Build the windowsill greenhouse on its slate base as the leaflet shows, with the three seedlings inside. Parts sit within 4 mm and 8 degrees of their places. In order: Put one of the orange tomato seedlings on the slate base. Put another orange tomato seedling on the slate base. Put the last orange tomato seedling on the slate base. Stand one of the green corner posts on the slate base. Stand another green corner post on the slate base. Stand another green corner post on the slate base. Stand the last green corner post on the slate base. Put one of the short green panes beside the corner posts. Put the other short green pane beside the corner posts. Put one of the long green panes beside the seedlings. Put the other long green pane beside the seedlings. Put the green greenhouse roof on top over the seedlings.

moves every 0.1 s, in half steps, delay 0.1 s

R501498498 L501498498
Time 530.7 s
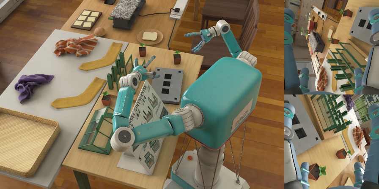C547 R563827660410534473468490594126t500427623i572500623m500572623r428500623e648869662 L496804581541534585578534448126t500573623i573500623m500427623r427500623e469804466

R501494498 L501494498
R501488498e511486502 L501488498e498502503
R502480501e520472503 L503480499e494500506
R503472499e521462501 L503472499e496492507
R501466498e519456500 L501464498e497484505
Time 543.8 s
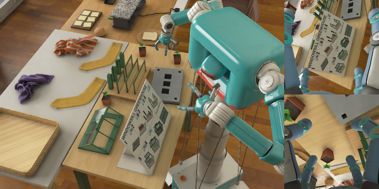C547 R527843667497599513400498496080t500453623i546500623m500546623r454500623e597776677 L547762484469551580589486543126t500573623i573500623m500427623r427500623e623762412

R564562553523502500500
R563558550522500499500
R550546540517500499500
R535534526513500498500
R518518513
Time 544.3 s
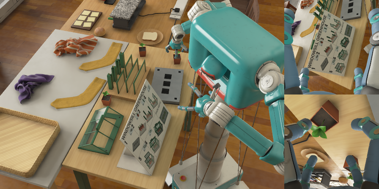C547 R544859681499594533400500497080t500453623i546500623m500546623r454500623e609776670 L547762484469551580589487543126t500573623i573500623m500427623r427500623e623761412

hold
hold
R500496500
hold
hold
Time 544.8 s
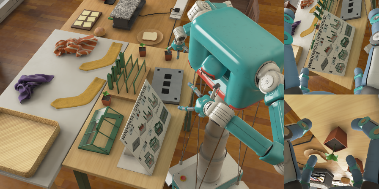C547 R546862683499593536400500496080t500453623i546500623m500546623r454500623e610777668 L547762484469551580589486543126t500573623i573500623m500427623r427500623e623761412

R488498512
R476496520
R463496529500498500500
R460496534500496500500
R465496530
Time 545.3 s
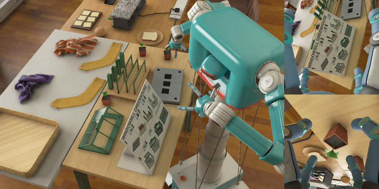C547 R542861687499593536400500496080t500453623i546500623m500546623r454500623e606777671 L547762484469551580589486543126t500573623i573500623m500427623r427500623e623761412

R476496520500498500500 L500498500
R488496509
hold
hold
hold
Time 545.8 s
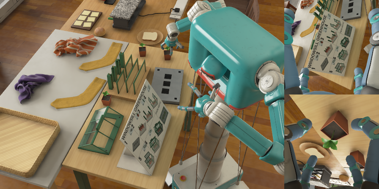C547 R536861691498593536400501494080t500453623i546500623m500546623r454500623e601777674 L546762484469551580589486543126t500573623i573500623m500427623r427500623e623761412

hold
hold
R502498501
hold
hold
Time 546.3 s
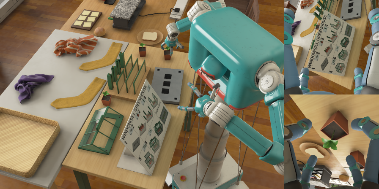C547 R536861691498593536400500494080t500453623i546500623m500546623r454500623e601777674 L546762484469551580589486543126t500573623i573500623m500427623r427500623e623761412

hold
R494510513t500505500i495500500m500495500r505500500
R486524527501500503500
R480536532t500505500i495500500m500495500r505500500
R480546532t500505500i495500500m500495500r505500500
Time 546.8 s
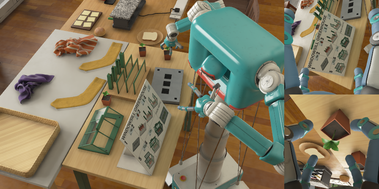C547 R535864694498593536400500494074t500457623i544500623m500544623r456500623e599779675 L546762484469551580589486543126t500573623i573500623m500427623r427500623e623761412

R489550522500502500500t500505500i495500500m500495500r505500500
R497550510t500505500i495500500m500495500r505500500
R499544502t500505500i495500500m500495500r505500500
R501532498t500505500i495500500m500495500r505500500
R501518498t500505500i495500500m500495500r505500500
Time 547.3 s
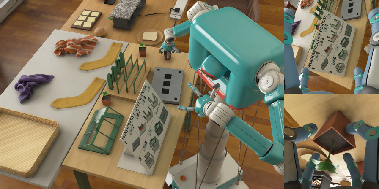C547 R532877699498593536400500495061t500463623i537500623m500537623r463500623e592787673 L546762484469551580589486543126t500573623i573500623m500427623r427500623e623761412

Rt500505500i495500500m500495500r505500500
Rt500505500i495500500m500495500r505500500
Rt500505500i495500500m500495500r505500500
Rt500505500i495500500m500495500r505500500
Rt500503500i499500500m500495500r501500500
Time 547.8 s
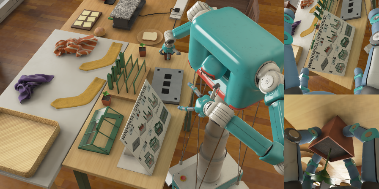C547 R532880699498593536400499495046t500471623i531500623m500530623r469500623e592788672 L546762484469551580589486543126t500573623i573500623m500427623r427500623e623761412

R500494500t500502499i497500499m500498499r503500499
R500474493t500505498i491500497m500493497r509500497
R498456480500502500500t500507498i489500497m500491497r511500497
R495454447500506500500i490500497r509500497
R492462413500510500500t500506498
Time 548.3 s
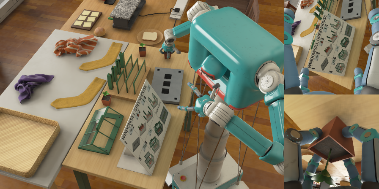C547 R532875697498593536400500495043t500472623i530500623m500529623r471500623e593786673 L546762484469551580589486543126t500573623i573500623m500427623r427500623e623761412

R492470397500512500500
R491474392498514499500r508500498
R491476392498514499500
R490478393501512498500
R489484395501512498500
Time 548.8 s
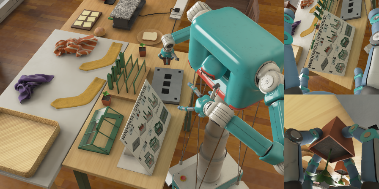C547 R529867670502593536400500507043t500472623i530500623m500528623r471500623e595794666 L546762484469551580589486543126t500573623i573500623m500427623r427500623e623761412

R490496400498512499500
R495516431498508499500
R497532463500506500500
R499524486
hold
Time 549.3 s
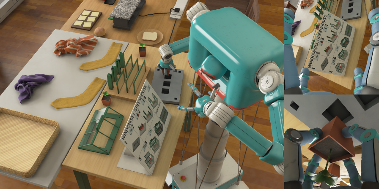C547 R527869648506593536401500516043t500472623i530500623m500528623r471500623e590805655 L546762484469551580589486543126t500573623i573500623m500427623r427500623e623761412

hold
hold
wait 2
R501498503
hold
hold
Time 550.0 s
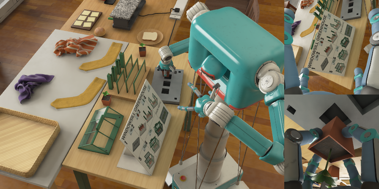C547 R527870648506593535401500516043t500472623i530500623m500528623r471500623e590805655 L546762484469551580589486543126t500573623i573500623m500427623r427500623e623761412

hold
R507498497496498502500
R515498495493498503500
R518498494493498503500
R513498494493498503500
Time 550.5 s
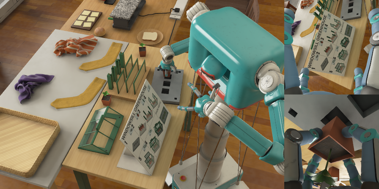C547 R529870647504594533401499515043t500472623i530500623m500528623r471500623e592804655 L546762484469551580589486543126t500573623i573500623m500427623r427500623e623761412

R507504497
R503510499
R500518500
R500524500
R500522500
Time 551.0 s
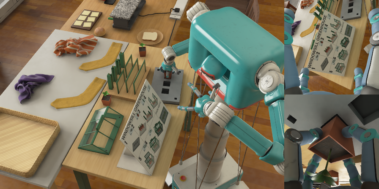C547 R530874647503595531401498515043t500472623i530500623m500528623r471500623e594803655 L546762484469551580589486543126t500573623i573500623m500427623r427500623e623761412

R500516500
R500508500
hold
R502498501
hold
Rt500505498i493500498m501494498r506500498
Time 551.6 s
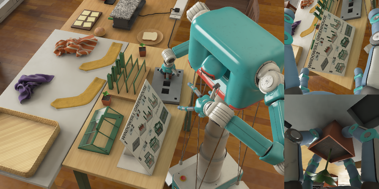C547 R530877646503595531401498515043t500472623i530500623m500528623r471500623e593804654 L546762484469551580589486543126t500573623i573500623m500427623r427500623e623761412

Rt500502500i498500500m500498500r502500500
Rt500499500i501500500m500501500r499500500
Rt500498500i502500500m500502500r498500500
Rt500497500i503500500m500503500r497500500
Rt500496500i504500500m500504500r496500500
Rt500488500i511500500m500511500r488500500
